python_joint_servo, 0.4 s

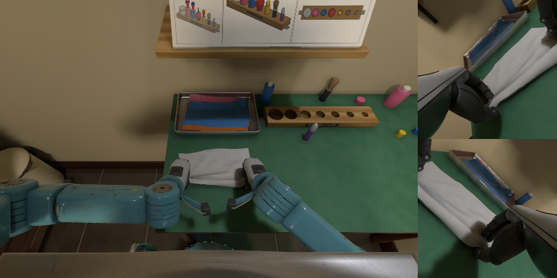R joints 3 24 -44 124 -16 -79 51, 353 -120 781, 4 0 -100, 100 -2 4, 24, tips 15 28 124, 21 67 125, 4 66 125. L joints 43 31 -92 120 -7 -89 91, 354 74 781, 8 0 -100, -100 2 -8, 17, tips 15 -31 124, 21 -64 125, 4 -63 125. Torso joints 319. Base. Head 0 57. Camera 134 0 1361, 54 0 -84, 0 -100 0
right.servo_j([0.046, 0.417, -0.773, 2.167, -0.280, -1.375, 0.896])
right.gripper.move(0.024)
right.move_thumb(0.015, 0.028, 0.124)
right.move_index(0.021, 0.067, 0.125)
right.move_middle(0.004, 0.066, 0.125)
left.servo_j([0.744, 0.533, -1.600, 2.100, -0.118, -1.560, 1.584])
left.gripper.move(0.017)
left.move_thumb(0.015, -0.031, 0.124)
left.move_index(0.021, -0.064, 0.125)
left.move_middle(0.004, -0.063, 0.125)
torso.move(0.319)
base.move(0.000, 0.000, 0.000)
head.move(-0.001, 1.000)

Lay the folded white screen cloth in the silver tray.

right.gripper.move(0.011)
right.move_thumb(0.015, 0.033, 0.124)
right.move_index(0.021, 0.059, 0.125)
right.move_middle(0.004, 0.058, 0.125)
left.gripper.move(0.003)
left.move_thumb(0.015, -0.038, 0.124)
left.move_index(0.021, -0.057, 0.125)
left.move_middle(0.004, -0.055, 0.125)
